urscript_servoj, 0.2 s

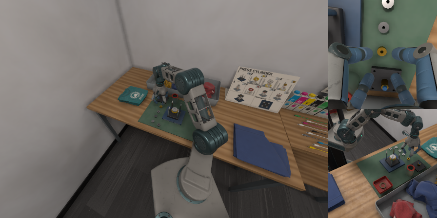R joints 34 -53 40 75 0 64 -1, 643 63 98, 0 0 -100, 94 34 0, 54, tips 0 -36 158, 36 0 157, 0 36 157, -36 0 158. Torso joints 585. Base. Camera 16 149 733, 64 -12 -76, -18 -98 0
servoj([0.5898, -0.9281, 0.7057, 1.3177, 0.0069, 1.1178, -0.0179])
rq_move(170)
set_thumb([0.000, -0.036, 0.158])
set_index([0.036, 0.000, 0.157])
set_middle([0.000, 0.036, 0.157])
set_ring([-0.036, 0.000, 0.158])
set_torso([0.585])
set_base([0.000, 0.000, 0.0000])

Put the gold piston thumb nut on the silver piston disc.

servoj([0.5959, -0.9332, 0.7362, 1.3354, 0.0060, 1.0697, -0.0174])
set_base([0.000, 0.000, -0.0003])
